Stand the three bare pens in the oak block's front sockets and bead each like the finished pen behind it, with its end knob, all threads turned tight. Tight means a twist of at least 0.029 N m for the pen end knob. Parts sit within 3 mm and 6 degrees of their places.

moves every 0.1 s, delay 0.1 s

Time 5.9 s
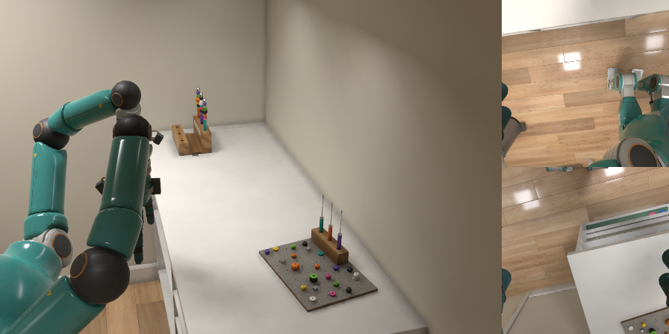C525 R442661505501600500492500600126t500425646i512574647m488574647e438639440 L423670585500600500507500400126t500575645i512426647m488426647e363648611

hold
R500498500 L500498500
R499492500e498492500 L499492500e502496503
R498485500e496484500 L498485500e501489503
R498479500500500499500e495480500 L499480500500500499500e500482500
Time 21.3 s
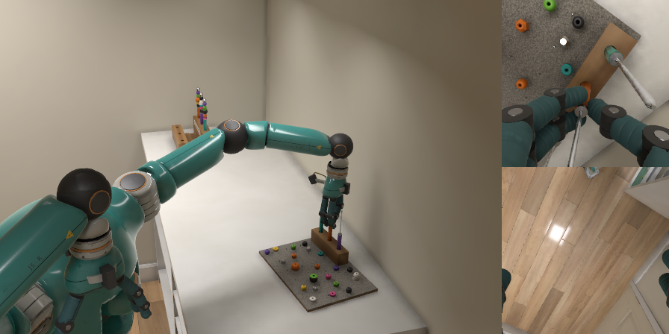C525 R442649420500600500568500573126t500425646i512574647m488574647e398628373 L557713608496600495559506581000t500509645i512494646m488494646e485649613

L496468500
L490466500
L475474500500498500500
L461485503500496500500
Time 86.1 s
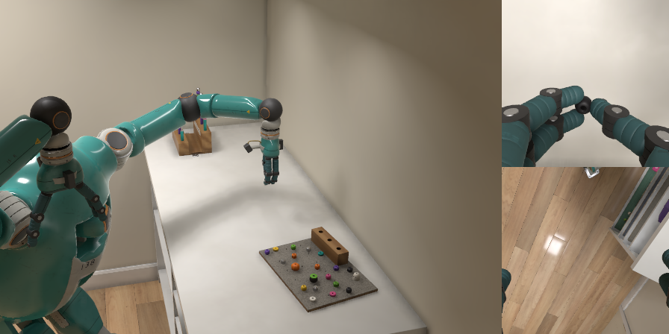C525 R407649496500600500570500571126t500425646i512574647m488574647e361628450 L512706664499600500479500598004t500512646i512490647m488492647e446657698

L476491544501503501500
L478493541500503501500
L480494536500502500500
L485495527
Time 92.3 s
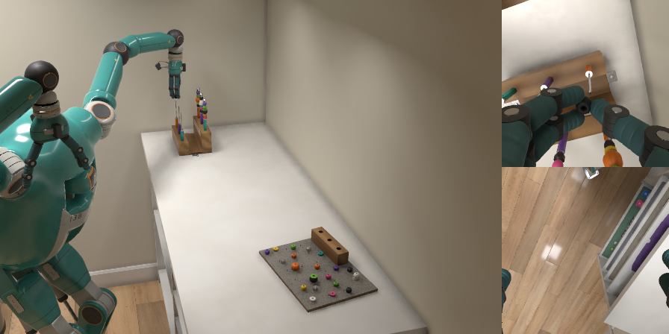C525 R383649557500600500570500572126t500425646i512574647m488574647e337628510 L420691826497600499510501599004t500512646i512491647m488492647e376633768

L499506502
L500506500
L500506500
L500506500
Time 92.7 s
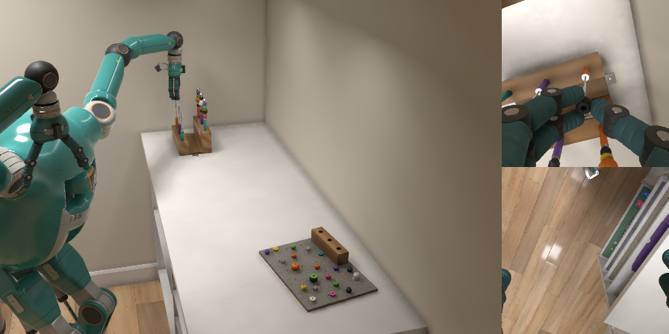C525 R383649557500600500570500572126t500425646i512574647m488574647e337628510 L420693828497600499510502599004t500512646i512491647m488492647e377634769

L500506500
hold
hold
L500500500
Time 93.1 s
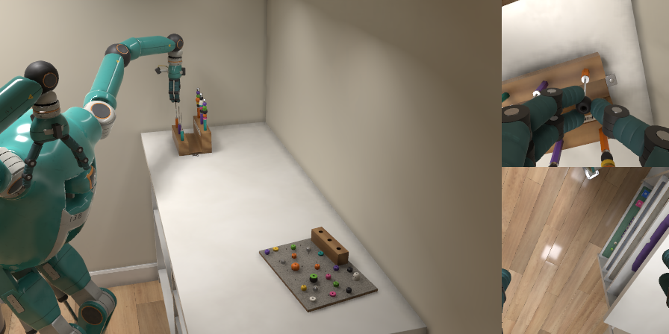C525 R383649557500600500570500572126t500425646i512574647m488574647e337628510 L420696828497600499510502599004t500512646i512491647m488492647e376635769

hold
L500501500
L500508500
L500515500
L500521500e497507503
L500523500
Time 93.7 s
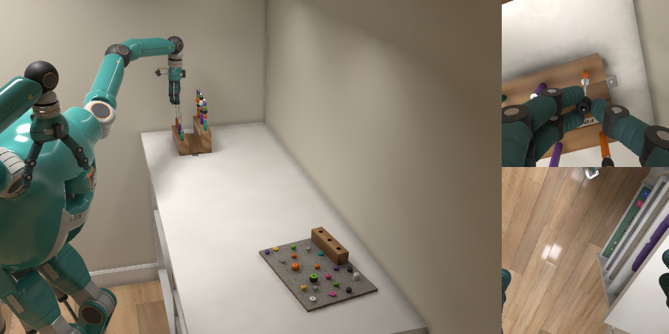C525 R383649557500600500570500572126t500425646i512574647m488574647e337628510 L420699828497600499510502599004t500512646i512491647m488492647e376635769

L501523500
L500523501
L500519500
L500514500
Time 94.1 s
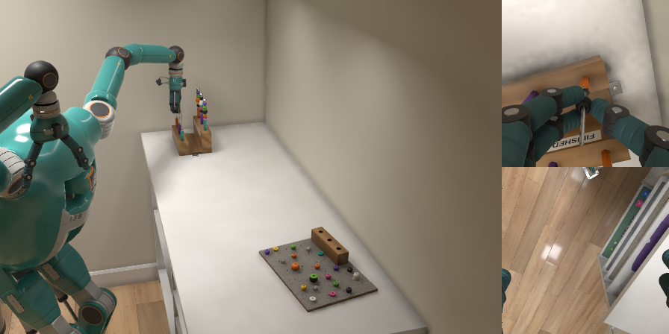C525 R383649557500600500570500572126t500425646i512574647m488574647e337628510 L420709828497600498510502599004t500512646i512491647m488492647e376638770

L500507500
L500502500
hold
hold
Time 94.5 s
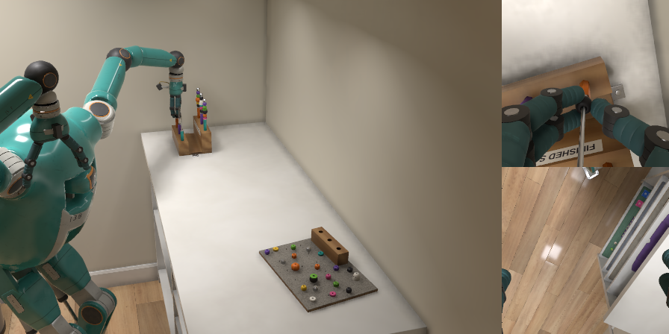C525 R383649557500600500570500572126t500425646i512574647m488574647e337628510 L420713827497600498510502599004t500512646i512491647m488492647e377639771

Lt500497499i500503499m500502499
Lt500499500i500501500m500501500
Lt500502500i500498500m500498500
Lt500503500i500497500m500497500
Lt500504500i500496500m500496500
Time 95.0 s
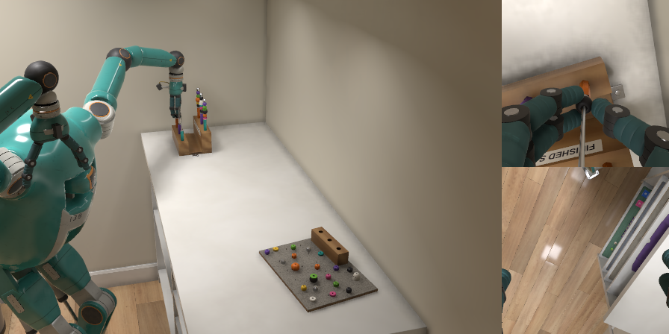C525 R383649557500600500570500572126t500425646i512574647m488574647e337628510 L420713828497600498510502599006t500514646i512490647m488491647e377639771

Lt500505500i500493500m500492500
Lt500503500i500495500m500494500
Lt500501499
hold
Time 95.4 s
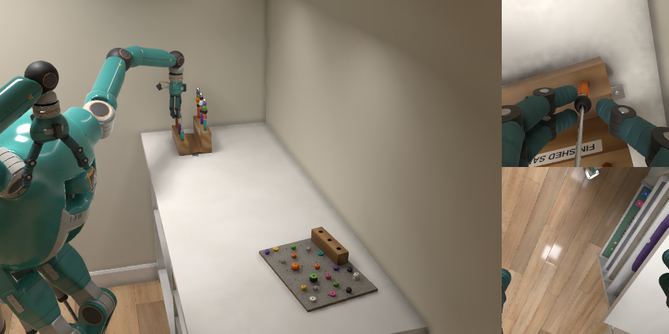C525 R383649557500600500570500572126t500425646i512574647m488574647e337628510 L420713828497600498510502599017t500519646i512484647m488485647e377639771

hold
hold
hold
L500494500
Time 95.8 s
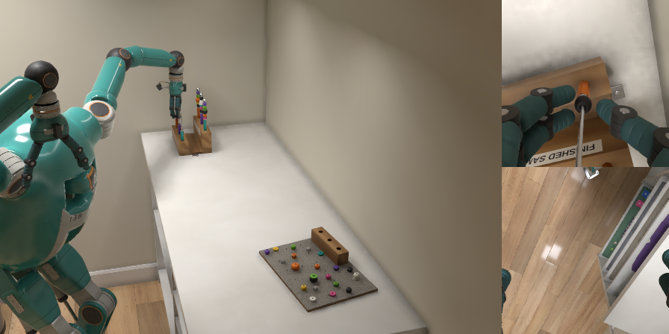C525 R383649557500600500570500572126t500425646i512574647m488574647e337628510 L420713828497600498510502599018t500518645i512483647m488484647e377639771

L500484500500500499500
L499472500
L499460500501500499500
L502456494501501499500
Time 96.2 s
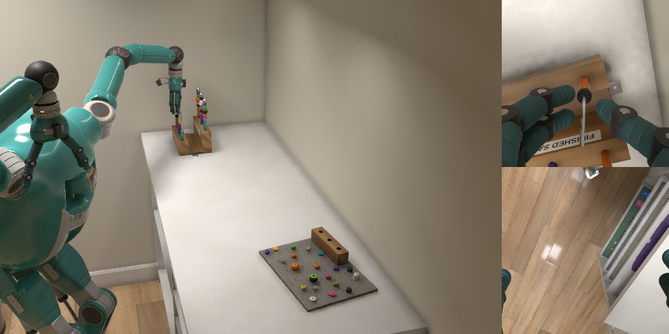C525 R383649557500600500570500572126t500425646i512574647m488574647e337628510 L420706828498600499510502599018t500518645i512483647m488484647e376637770

L505459484501501499500e488486494
L510470472500502499500
L515486460500503499500
L518497453500504500500
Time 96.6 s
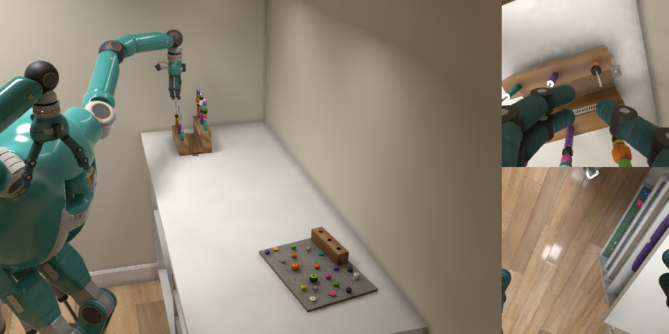C525 R383649557500600500570500572126t500425646i512574647m488574647e337628510 L422689821500600500512500599018t500518645i512483647m488484647e371630767

L519500450500504500500
L520501450499504500500e492492495
L520502452499504500500e496496497
L522502452499504500500e502496498
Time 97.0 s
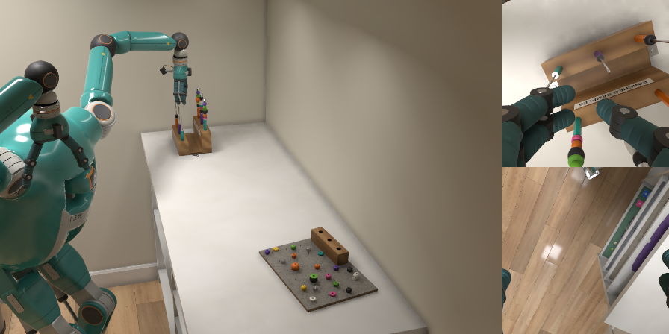C525 R383649557500600500570500572126t500425646i512574647m488574647e337628511 L430689800500600501518499598018t500518645i512483647m488484647e366625763

L523503452499504500500e507497499
L525505454499505500500e512500500
L527507455499505500500e517503501
L527507457499504500500e520504503
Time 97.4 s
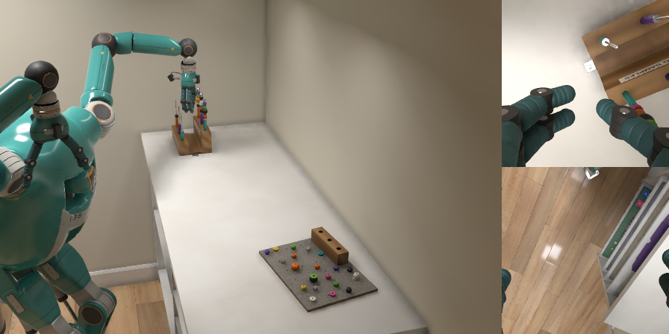C525 R383649557500600500570500572126t500425646i512574647m488574647e337628510 L441690779500600501524500597018t500518645i512483647m488484647e368623762

L525506461500503500500e521505503
L520505469500502500500e518506503
L514504478499502500500
L508502487
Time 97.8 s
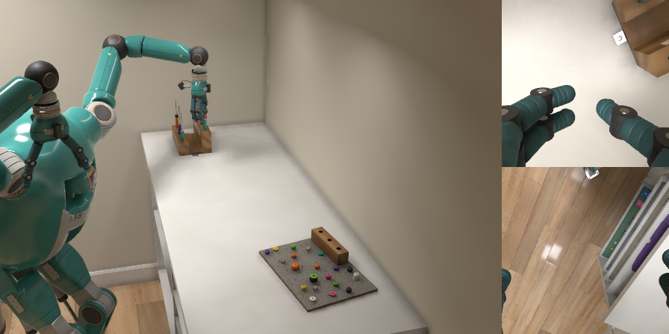C525 R383649557500600500570500572126t500425646i512574647m488574647e337628510 L451693762499600501529500596018t500518645i512483647m488484647e377626764

L503501495
hold
L500500500
hold
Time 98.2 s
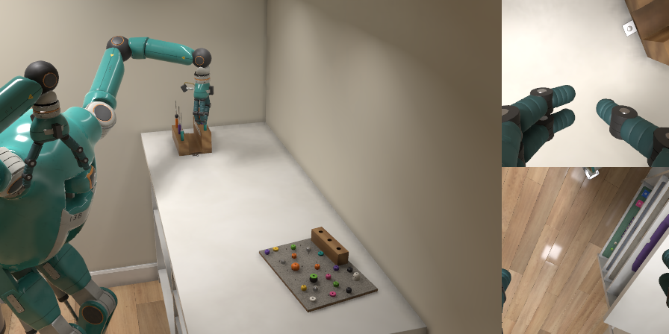C525 R383649557500600500570500572126t500425646i512574647m488574647e337628510 L454693759499600500530500595018t500518645i512483647m488484647e380626764

B501499500
B502497500
B505494500
B507491500
B510488500
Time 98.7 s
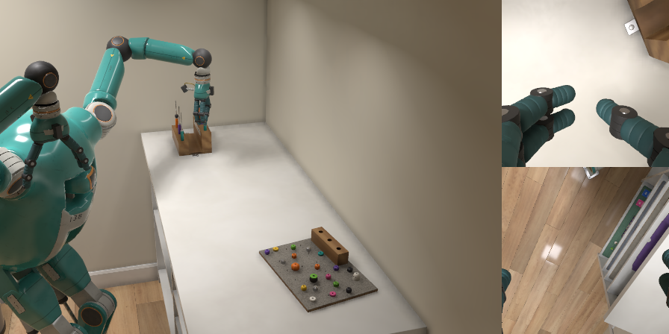C525 R383649556500600500570500572126t500425646i512574647m488574647e338628509 L454693757500600500530501595018t500518645i512483647m488484647e380626763

B512485499
B514482499
B516480500
B518477500
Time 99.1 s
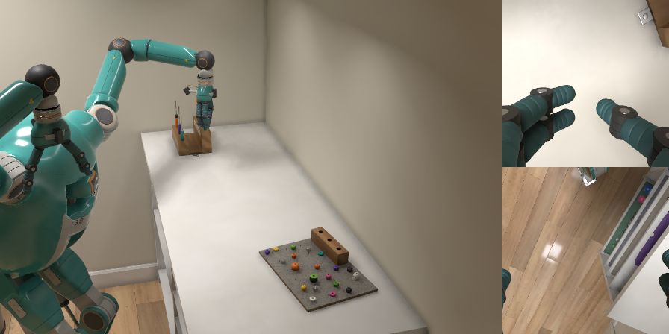C525 R386649548500600500570500572126t500425646i512574647m488574647e341628502 L457693749500600500530500595018t500518645i512483647m488484647e384626755

B520475500
B522473499
B524471499
B526469499
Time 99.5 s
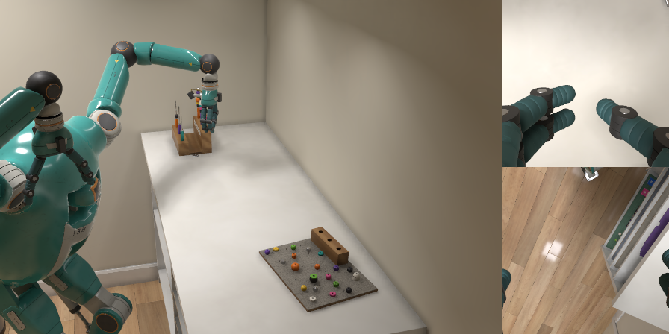C525 R391649535500600500570500572126t500425646i512574647m488574647e346628489 L463693737500600500530500595018t500518645i512483647m488484647e389626742

B527466500
B528465500
B529464499
B529463499
